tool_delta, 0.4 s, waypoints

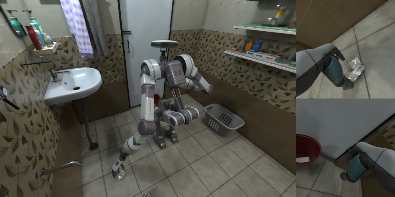R 341 991 1655, 13 98 12, -30 -8 95, 40, tips 21 28 153, 30 89 155, 6 88 154. L -294 1366 567, 12 98 -13, 71 0 70, 61, tips 21 -2 154, 21 -114 155, 9 -54 93. Base. Camera 1417, 0 59 81, 100 -1 0

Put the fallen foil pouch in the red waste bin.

R500500500t500500500 L511498504497500485501t500500500i500500500m500500500 B501500500
